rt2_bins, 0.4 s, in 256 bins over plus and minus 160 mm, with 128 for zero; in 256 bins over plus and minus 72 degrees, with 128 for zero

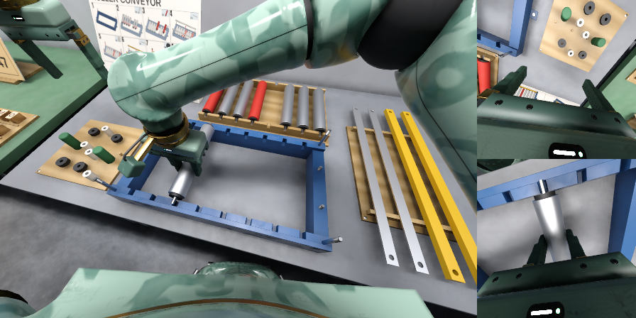R 387 134 65, -2 1 -100, 18 98 0, 37. L 557 397 196, 0 0 -100, 1 100 0, 110. Base. Head 3 57. Camera 205 4 401, 54 3 -84, 5 -100 0

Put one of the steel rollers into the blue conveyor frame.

0 128 128 121 128 127 128 254 128 128 128 128 128 128 0 128 128 128 128 128
